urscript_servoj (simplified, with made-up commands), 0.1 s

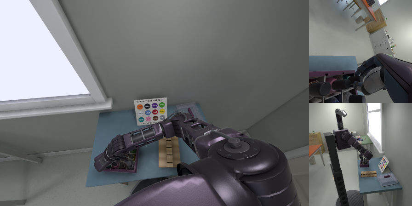R joints 39 19 -86 102 40 -45 -28, 325 127 77, 29 11 -95, -26 97 3, 9, tips 12 29 104, 20 50 105, 5 51 105, -8 36 47, -18 35 42. Torso joints 806. Base. Camera 117 -36 719, 54 -27 -80, -46 -89 0
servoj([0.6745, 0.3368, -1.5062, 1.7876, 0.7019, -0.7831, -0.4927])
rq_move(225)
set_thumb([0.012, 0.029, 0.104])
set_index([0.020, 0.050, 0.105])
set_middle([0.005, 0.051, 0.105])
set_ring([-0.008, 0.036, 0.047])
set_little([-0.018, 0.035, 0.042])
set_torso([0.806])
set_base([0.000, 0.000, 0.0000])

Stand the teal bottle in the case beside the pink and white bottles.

servoj([0.6742, 0.3365, -1.5070, 1.7853, 0.7026, -0.7830, -0.4935])
rq_move(218)
set_thumb([0.012, 0.027, 0.104])
set_index([0.020, 0.052, 0.105])
set_middle([0.005, 0.053, 0.105])
set_ring([-0.008, 0.035, 0.047])
set_base([0.000, 0.000, 0.0001])
